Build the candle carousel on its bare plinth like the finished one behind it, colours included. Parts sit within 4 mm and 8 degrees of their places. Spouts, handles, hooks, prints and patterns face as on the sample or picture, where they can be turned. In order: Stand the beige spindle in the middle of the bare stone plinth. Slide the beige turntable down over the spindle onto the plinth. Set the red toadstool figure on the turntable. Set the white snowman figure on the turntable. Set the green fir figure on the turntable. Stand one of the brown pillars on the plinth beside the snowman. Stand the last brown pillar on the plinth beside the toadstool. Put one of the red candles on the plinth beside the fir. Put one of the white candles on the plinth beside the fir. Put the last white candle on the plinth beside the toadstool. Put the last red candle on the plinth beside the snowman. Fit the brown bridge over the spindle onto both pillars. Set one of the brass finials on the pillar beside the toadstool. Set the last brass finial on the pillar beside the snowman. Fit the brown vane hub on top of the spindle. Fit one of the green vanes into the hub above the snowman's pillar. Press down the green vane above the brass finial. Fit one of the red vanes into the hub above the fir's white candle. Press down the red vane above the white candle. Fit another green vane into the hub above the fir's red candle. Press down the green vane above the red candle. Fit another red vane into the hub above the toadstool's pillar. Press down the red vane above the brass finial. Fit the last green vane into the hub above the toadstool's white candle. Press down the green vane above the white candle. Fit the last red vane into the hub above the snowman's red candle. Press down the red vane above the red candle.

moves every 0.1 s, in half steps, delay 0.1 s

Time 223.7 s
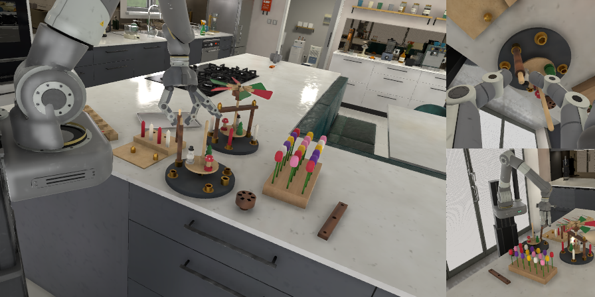C525 R478599500512598485594493534024t500475676i530625657m500522678r470624657e454470434

Rt500504500m500496500
Rt500504500
Rt500504500m500496500
Rt500504500m500496500
Rt500504500
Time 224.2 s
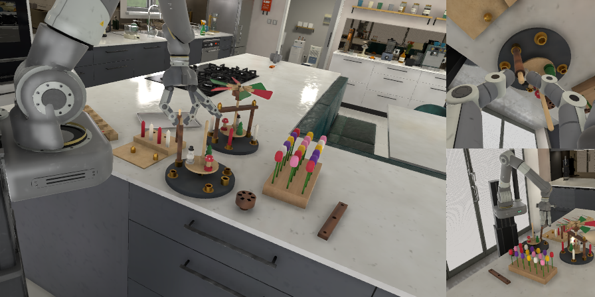C525 R478599500512598486594493534015t500480675i530625657m500518678r470624657e454470434

Rt500504500m500496500
Rt500504500m500496500
Rt500504500
Rt500504500m500501500
Rt500504498m500493497r500500501
Rt500514493i500497503m500476488r500495504
Rt500523488i500493506m500462478r500493506
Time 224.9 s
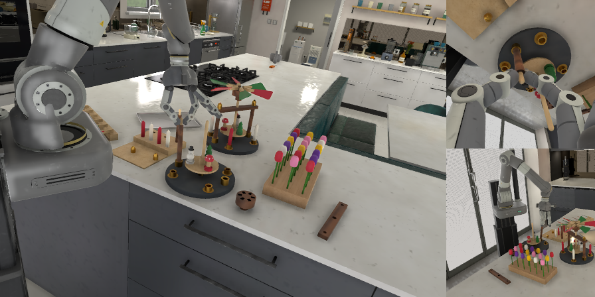C525 R478599500512598486594493534004t500486675i530625657m500513677r470624657e454470434

Rt500526485i500491507m500459474r500492506
Rt500526486i500492506m500460475r500492506
Ri500492506r500492506
Ri500492505r500492505
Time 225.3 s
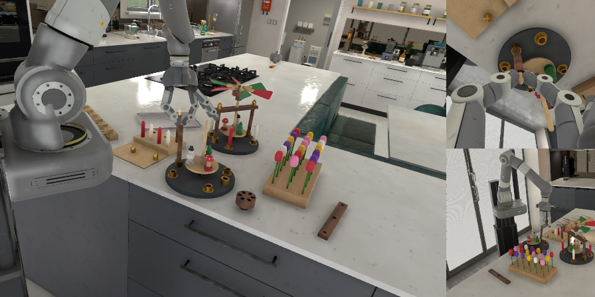C525 R478600500512598486594493534001t500487674i530615665m500511677r470615665e454470434

Ri500492505r500492505
Ri500492505r500492505
Ri500492505r500492505
Ri500492505r500492505
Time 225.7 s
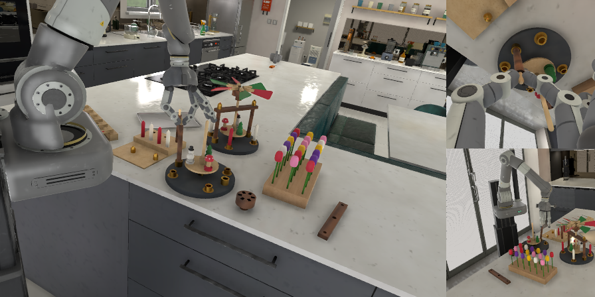C525 R478600500512598486594493534001t500487674i530606671m500511677r470605671e454470434

Ri500494503r500491504
R500496500
hold
Ri500497501r500499501
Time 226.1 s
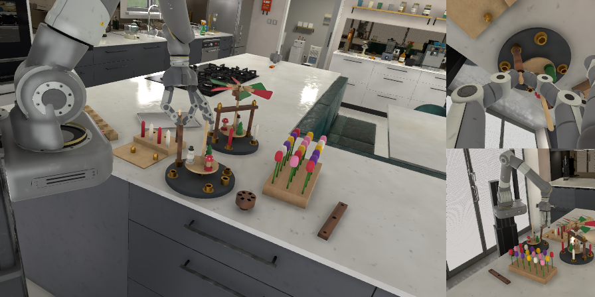C525 R478600500512598485594493534001t500487675i530598675m500511677r470595676e454470434

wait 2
R502496494506500502500
R502496485512502503500
R504494474517502504500
R506496473517502504500
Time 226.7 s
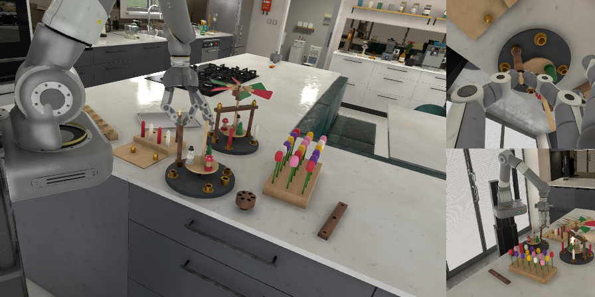C525 R478599498511599491594493533001t500487674i530596676m500511677r470595676e452469430

R505496477517504504500
R504498483512504503500
R504502490506502502500
R502504497
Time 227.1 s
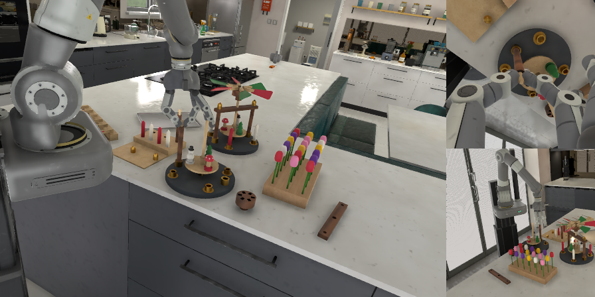C525 R479599493509600502595491530001t500487674i530596676m500511677r470595676e447465422

R501510498
R501514498
R499520497
R499524497
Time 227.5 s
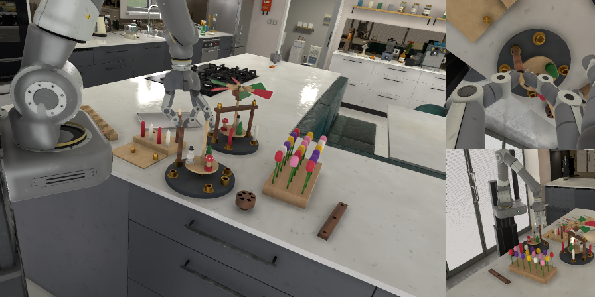C525 R479599493509600503595490530001t500487674i530596676m500512677r470595676e447465422

R498526496499500502500
R498528496
R499528497
hold
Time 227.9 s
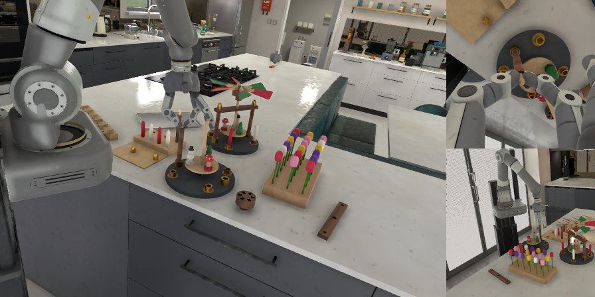C525 R479600494510599503595490530001t500488674i530596676m500512676r470595676e448465423

hold
hold
R499524494
R499528494
R498530496
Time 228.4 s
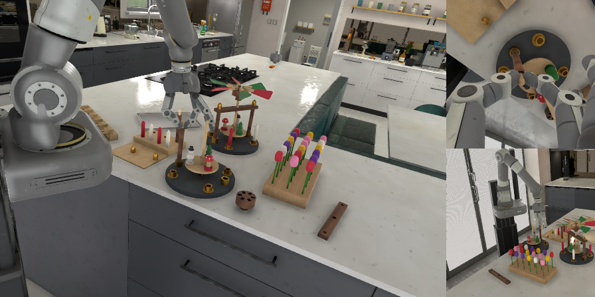C525 R479601494510599503595490530001t500488674i530596676m500512676r470595676e448466423

R498528496
hold
hold
R498522496
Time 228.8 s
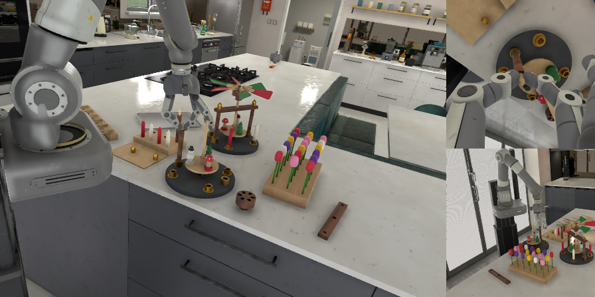C525 R479602494510599503595490530001t500488674i530596676m500512676r470595676e449466424

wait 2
R498524496
R498528496
R499528497
R499526497
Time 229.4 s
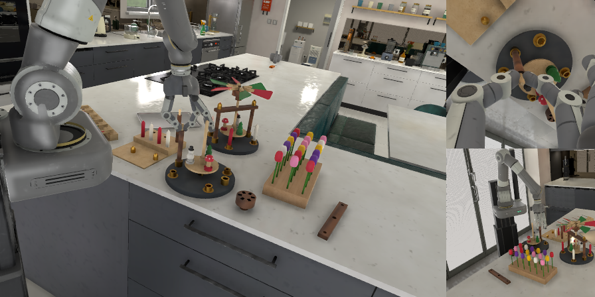C525 R479603494510599503595490530001t500488674i530596676m500512676r470595676e449466424

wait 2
R498518496
R497508493
R497504493
R498500496t500519491i500499500m500468483
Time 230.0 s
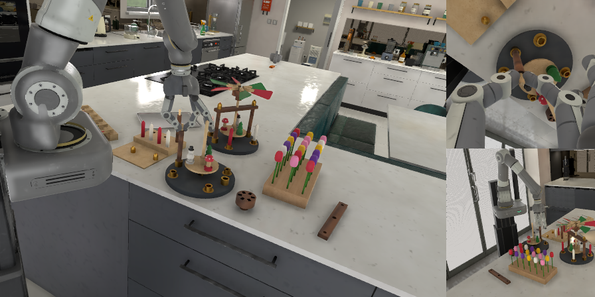C525 R479603493509600503595490530001t500488674i530596676m500512676r470595676e449466424

Rt500507497m500488495
Rt500499500i500501500m500501500
Rt500498500i500501500m500502500
Rt500497500m500502500
Rt500496500m500503500
Rt500491500i500514492m500507500r500514492
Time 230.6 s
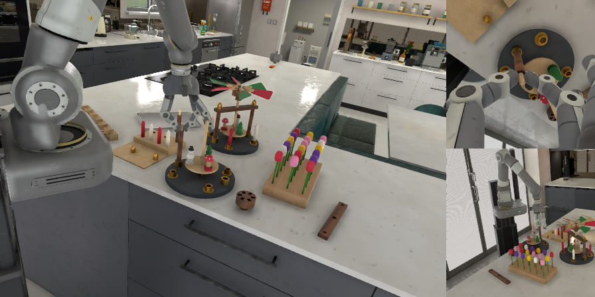C525 R479603493509600502595491530007t500485674i530596676m500515677r470595676e449466423

Rt500492501i500519489r500519489
Ri500522486m500505501r500520488
Rt500497501i500516489r500517488
Rt500498501i500510492r500511491
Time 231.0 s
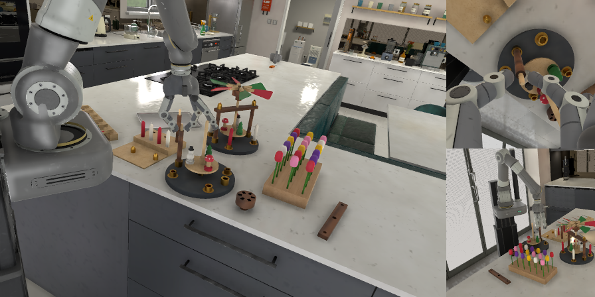C525 R479603493509600502595491530021t500477675i530613666m500521677r470612667e449466424

Ri500505495r500507494
Ri500502498r500504497
Ri500503497
Ri500503497r500501499
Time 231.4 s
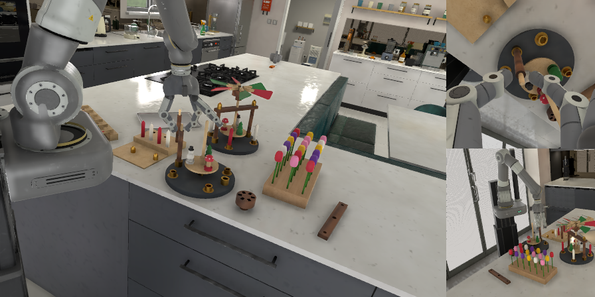C525 R479603493509600502595491530023t500476676i530620661m500522678r470624658e449466424

Ri500505496
Ri500503497
Rr500503497
Ri500505496r500505496
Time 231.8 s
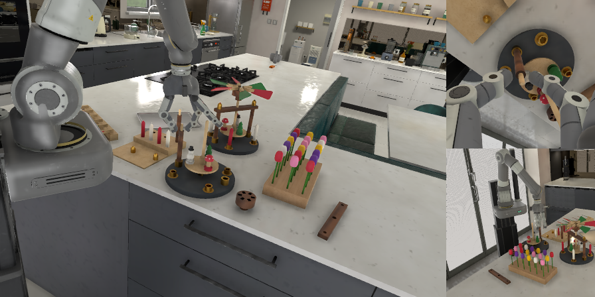C525 R479603493509600502595491530023t500476676i530620661m500522678r470621660e449466424

Ri500503497
R500502500r500503497
Ri500505496
Ri500505496
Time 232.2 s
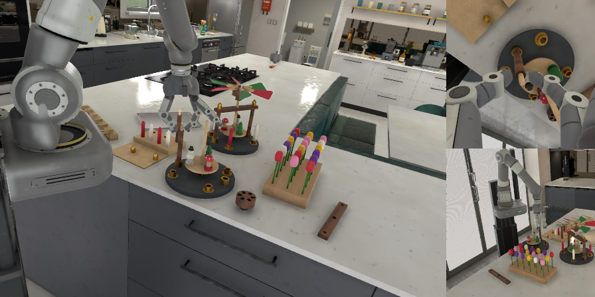C525 R479603493509600502595491530023t500476676i530619662m500522678r470625656e449466424

R501492498
R499480497i500504497
R499466502500498500500
R499452509500496500500
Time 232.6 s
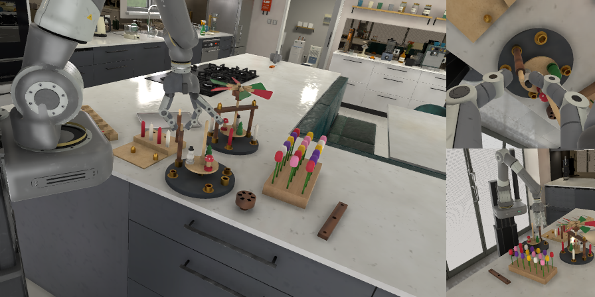C525 R479599493509600503595491531023t500476676i530624657m500522678r470625656e446465422

R498444522500490500500
R493442545500478500500
R491444563500470500500r500499501
R490450572499468502500e526510514
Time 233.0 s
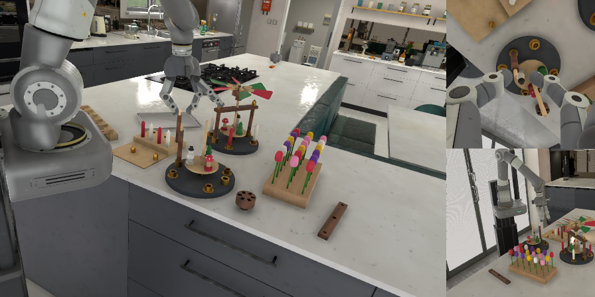C525 R477586502508600504589491545023t500476676i530624658m500522678r470625656e443464421

R491458575499466502500e538514522
R492466576500466500500e540518530
R488476578500466500500
R488486582500466500500
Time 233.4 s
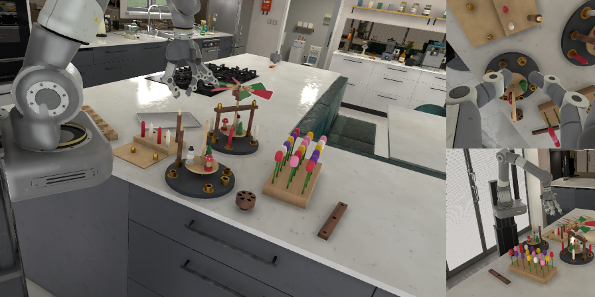C525 R476579517507600505577491564023t500476676i530624658m500522678r470624657e449466425

R490504579502468501500
R490524572503472499500
R493546555501480498500
R495564535
